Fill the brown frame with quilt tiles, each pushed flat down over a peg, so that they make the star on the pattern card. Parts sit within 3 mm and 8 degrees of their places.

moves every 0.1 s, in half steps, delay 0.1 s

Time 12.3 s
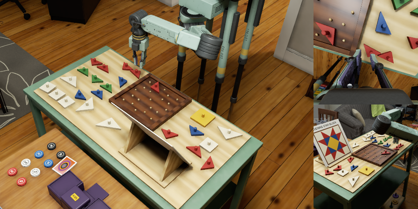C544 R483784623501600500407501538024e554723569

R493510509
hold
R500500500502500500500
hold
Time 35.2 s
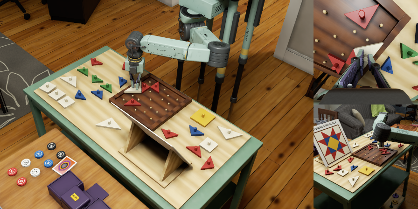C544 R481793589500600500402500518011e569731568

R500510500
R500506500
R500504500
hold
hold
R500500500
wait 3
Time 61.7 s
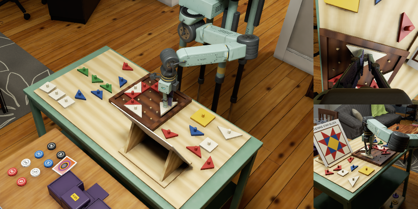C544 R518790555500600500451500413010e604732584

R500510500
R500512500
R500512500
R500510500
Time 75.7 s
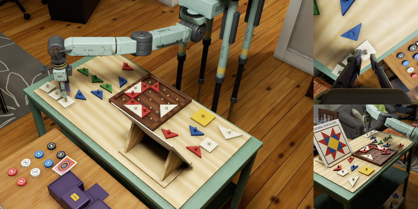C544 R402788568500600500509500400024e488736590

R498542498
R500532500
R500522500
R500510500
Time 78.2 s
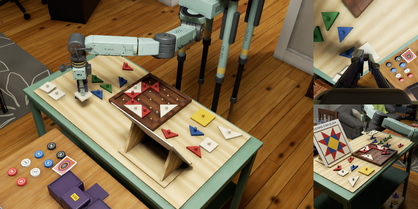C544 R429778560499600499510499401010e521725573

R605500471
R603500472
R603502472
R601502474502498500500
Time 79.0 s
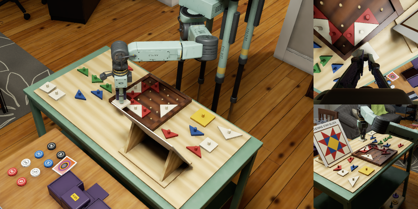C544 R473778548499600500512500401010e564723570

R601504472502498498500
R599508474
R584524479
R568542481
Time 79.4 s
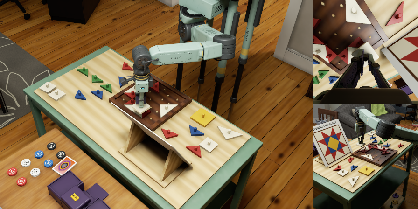C544 R495780542500600500512500401010e581725574

R537546490
R512542496
R500524500
hold
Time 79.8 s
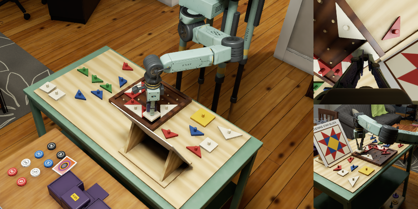C544 R501789540500600501512500401010e585728574

hold
hold
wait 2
R500504500500496500500
R498508500500494500500
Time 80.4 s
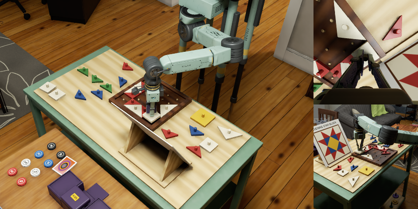C544 R501789541500600500513500401010e585728574

R498512500
R498512500
R500510500
R500510500
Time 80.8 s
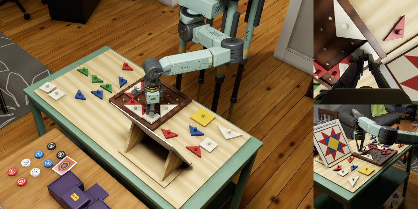C544 R501792541500600500515500401010e585729574

R502512500
R500510500
R500508500
R500506500
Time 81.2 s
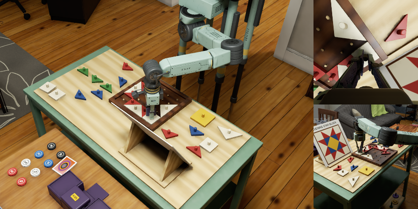C544 R501794541500600500515500401010e585730574

hold
hold
R500500500
hold
hold
hold
R500500500500500500514
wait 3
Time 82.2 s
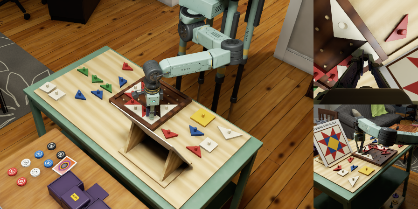C544 R501794541500600500515500401011e585730574

hold
hold
hold
hold
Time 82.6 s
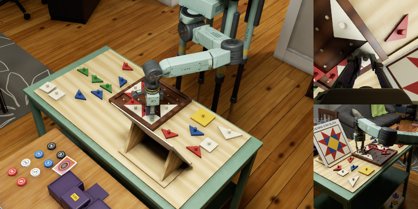C544 R501794541500600500515500401024e585730574

R500492500
R500470500
R509452493
R528448473500502500500
R545458452500504500500
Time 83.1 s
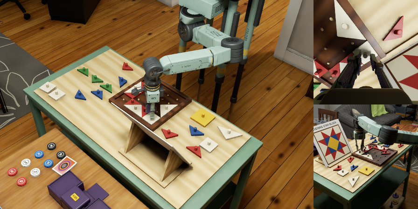C544 R503787539500600500515500401024e586727575

R558478442500506500500
R561494438
R558504442500504500500
R547512452500504500500
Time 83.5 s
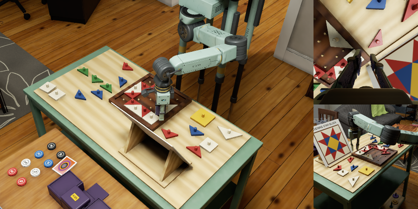C544 R515783527500600500512500401024e590728577

R531518469
R516518483
R507510493
hold
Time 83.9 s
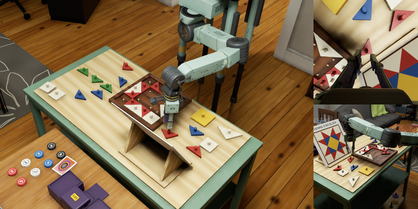C544 R521786521500600501510501400024e591730577

R500500500
hold
hold
R500518500
R500536500
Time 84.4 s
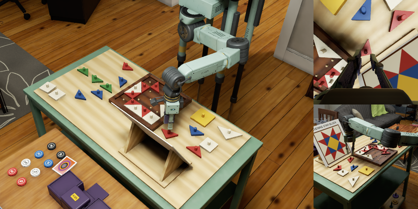C544 R521786521500600500510500400024e591730577

R500546500
R500542500
R500532500
R500522500
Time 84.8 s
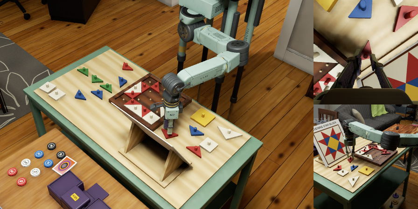C544 R521795521500600500510500401024e592735576

R500512500
R500502500500502500500
hold
hold
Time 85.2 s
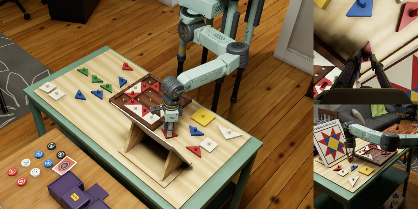C544 R521797521500600500509500400024e592736576

R500500500500500500483
hold
hold
hold
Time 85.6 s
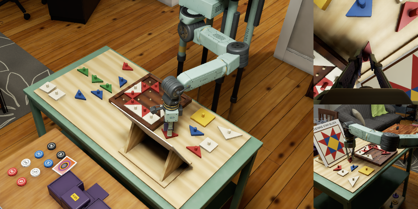C544 R521797521500600500509500400013e592736576

hold
hold
hold
hold
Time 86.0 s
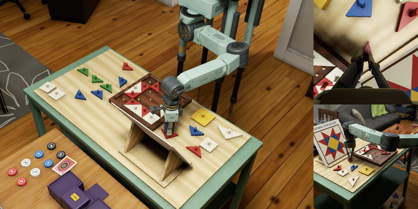C544 R521797521500600500509500400011e592736576

R500496500
R500470500
R499442504500498500500
R500424526500494500500
R502424550500488500500
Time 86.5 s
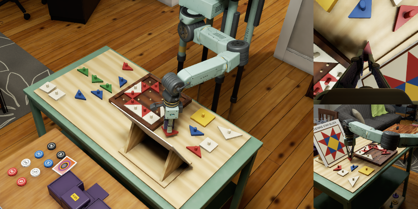C544 R520789522500600500510500401011e593730578

R502446577500482500500
R501468595502478500500
R500488605502478500500
R501496607502476500500
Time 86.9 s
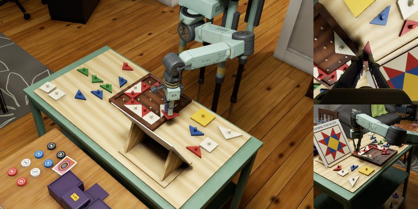C544 R521779539500600499524499403011e600723585

R501500607502476500500e535500527
R501502607504476499500e533518519
R501506607504476499500e530508522
R501510607502476500500
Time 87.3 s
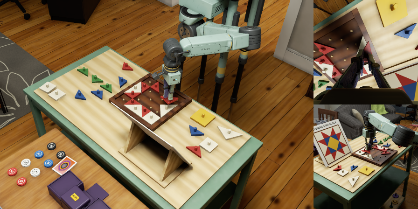C544 R521779562500600499540499408011e607723591

R501524593502478500500
R501540573502482502500
R500546538
R501542516
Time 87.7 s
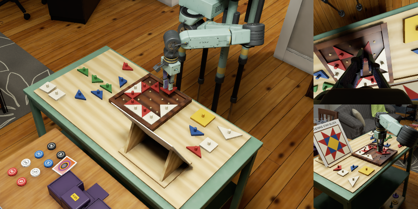C544 R521785579500600499553499415011e611722594

R498524502
hold
hold
hold
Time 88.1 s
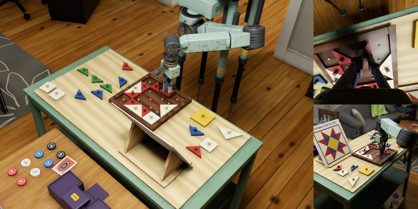C544 R521789580500600500553500415011e611724594

hold
R500502500
R500506502500502500500
R500510502
R500512500500502500500
R500512500
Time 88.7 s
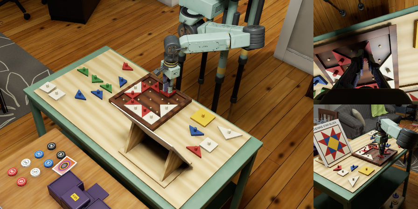C544 R521790580500600500552500415011e611724594

R500510500
R500510500
R500510500
R500510500
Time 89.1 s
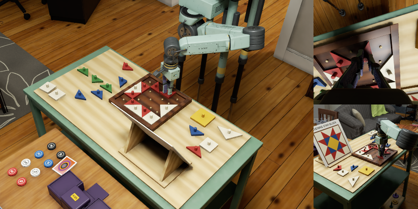C544 R521793580500600500552500414011e611725593

R500508500
hold
R500504500
hold
hold
R500500500
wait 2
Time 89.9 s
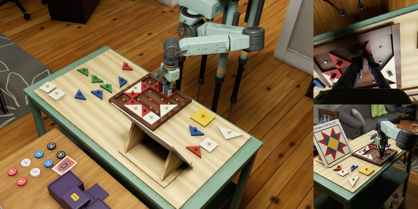C544 R521794580500600500552500414011e611726593

hold
R500500500500500500513
hold
hold
hold
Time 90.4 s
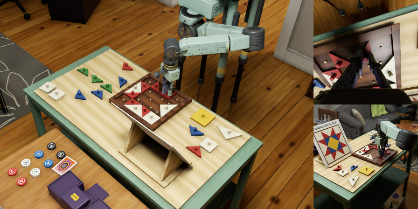C544 R521794580500600500552500414019e611726593

R500492500
R502470500
R513452492
R536450472
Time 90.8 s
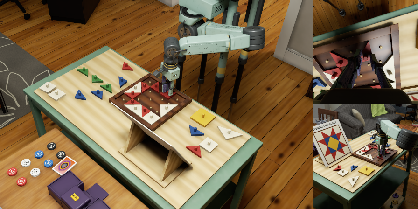C544 R522790580500600500552500414024e612724595

R557462452
R570478440
R573492438
R577498437500502498500
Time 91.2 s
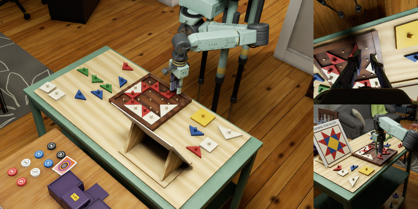C544 R534783570499600500552501414024e620726603

R575500439
R573502438
R571504438
R568508445
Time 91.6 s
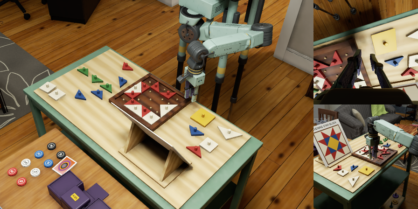C544 R550783556499600500551501414024e625731608

R556512455
R537516468
R520518483
hold
